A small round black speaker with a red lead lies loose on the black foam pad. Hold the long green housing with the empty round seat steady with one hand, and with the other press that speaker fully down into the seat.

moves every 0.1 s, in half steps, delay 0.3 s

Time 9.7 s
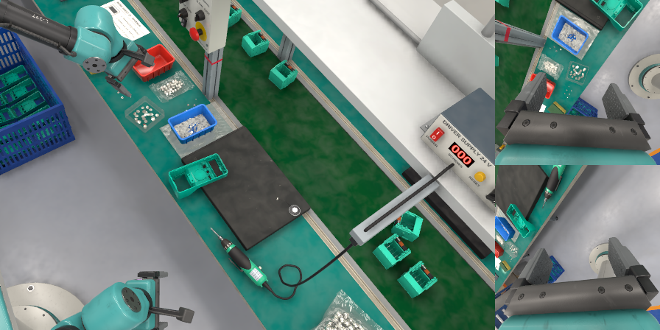C559 R488760313534588534507534406094 L461750457541591507448529420094

hold
R507502506500498500500 L500502498499500498500
R515506514500494500500 L503506495495498495500
R530514530500488498500 L507512489490494491500
R545518544502482499500 L510516482487492487500
R559524555503474497500 L512522476484490482500
R569526564503470495500 L513526472480486479500
R572528567503470495500 L515530473480482479500
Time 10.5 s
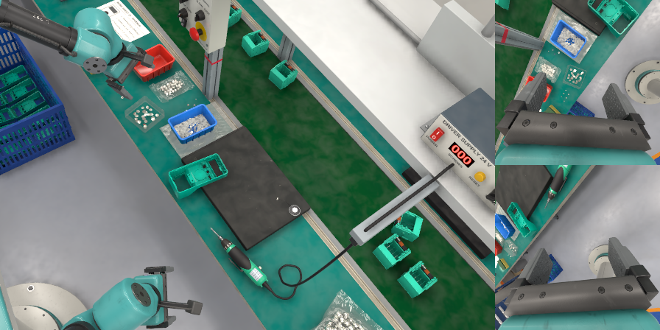C559 R495763319532587537515534407094 L462752454547588502453527416094

R571526564506472493500 L517530473484480482500
R570524562506474491500 L515532471485478484500
R571524564507474489500 L516534469485476484500
R576526570507472487460 L516538467483474486500
R578526570508472485460 L519538465481474485500
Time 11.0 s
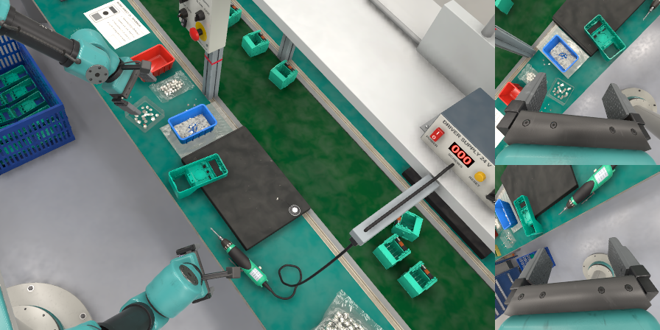C559 R513771337525584548541535416094 L466760447562578499473520406094

R578526570506472483460 L519538463481474485500
R578526570506472483460 L517536465481476483500
R580526571507472481460 L517538465483476484500
R578526568509474481463 L517538465485474484500
R578526570509474480500 L518538467489472485500
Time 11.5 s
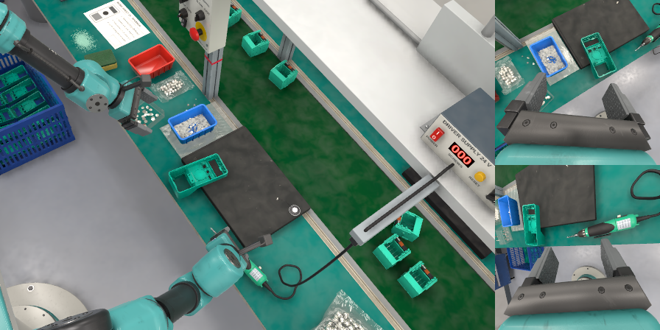C559 R534779356521578559567532433063 L471771437573569503499505400094

R576526570508474477500 L518540467493470488500
R578526570506476475500 L516542467498468489500
R578528570506480475500 L516542467502468490500
R580530571508482475500 L517544463504468491500
R578530568508488477500 L521550456506470493500
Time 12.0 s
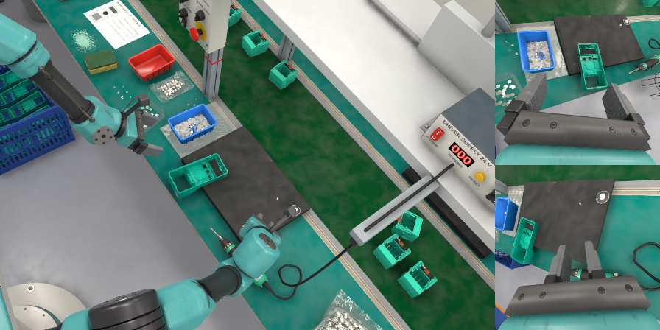C559 R555787374520570568586520454026 L476782428578559519527495404094

R573532563507496479500 L525552448507476498500
R563534554507498481500 L524546444506488501500
R551532543506500485500 L523536448505498503500
R535520527505502489500 L515524462
R521510517 L509514478500502500500
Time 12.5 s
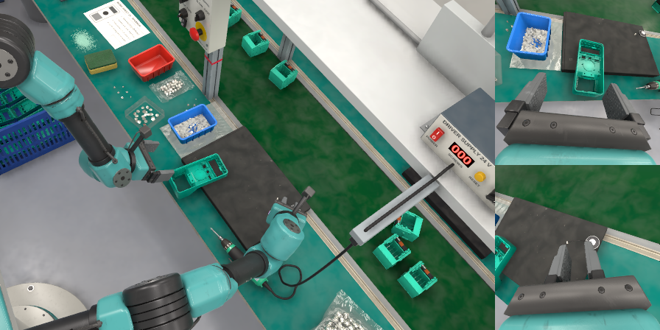C559 R574796392526562574593505464026 L482795415574554540548498412094

R510504509501502496500 L504506491500502500500
R505502503 L503502497
hold
hold
hold
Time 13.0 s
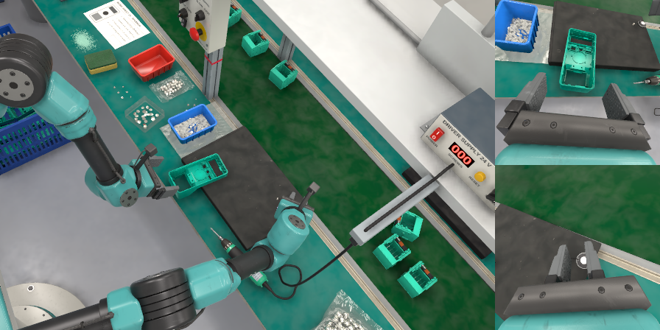C559 R580799396530559575593500463026 L484798410574554540547500412094

R504512499 L504510501
R506524499 L508522502
R506532499 L512534503
R508532502 L516538504
R506530501 L519538507
R502522500 L519530509
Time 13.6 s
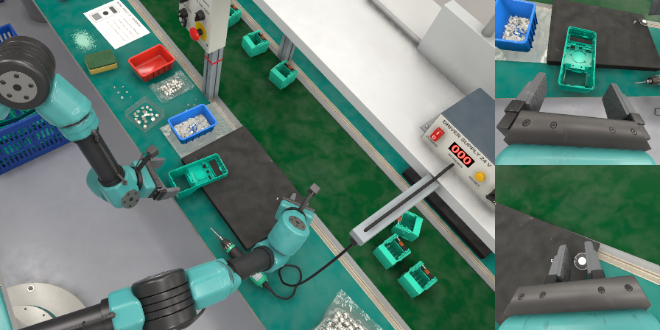C559 R581802396530559575593500463026 L485801410574554540547500412094

R500512500 L519526509
L519524509
L517520508
L513516507
hold
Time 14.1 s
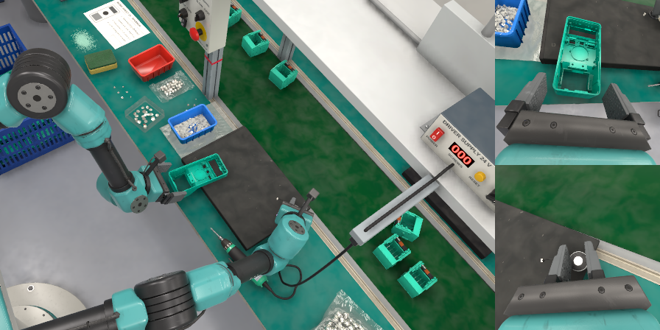C559 R582808396530559575593500463026 L490810412574554540547500412094

hold
R500502500500500500496 L500500500500500500496
hold
R500502500500500500496 L500500500500500500496
R500502500500500500496 L500500500500500500496
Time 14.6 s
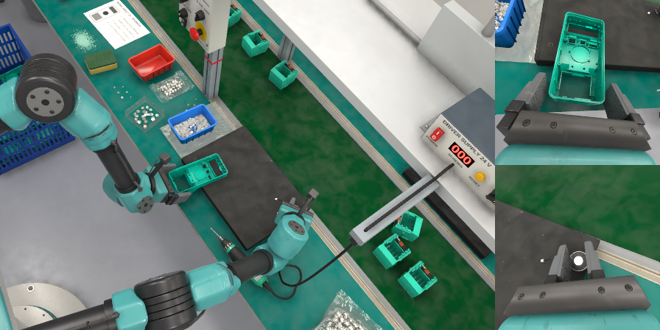C559 R581808396530559575593500463026 L492813413574554540547500412094

L500500500500500500496
R502504500500500500496 L500500500500500500496
L500500500500500500496
R500504500498500500496 L500500500500500500496
L500500500500500500496
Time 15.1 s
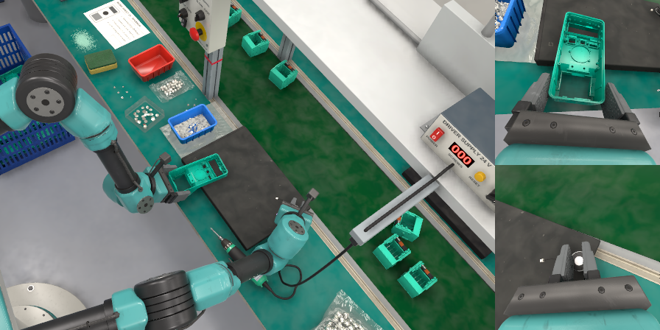C559 R581808396530558575593500463016 L492813413574554540547500412082

R500504500500500500496 L500500500500500500496
hold
L500500500500500500496
hold
hold
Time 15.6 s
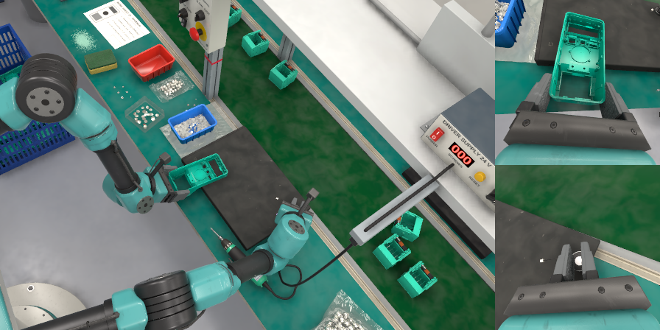C559 R581808396530559575593500463015 L492813413574554540547500412078

R498492501500498500500
R493476502500494500500
R485458505500488500500
R475452508500484500500
R457460516500480500500
R435478523500476500500
R415490529500474500500
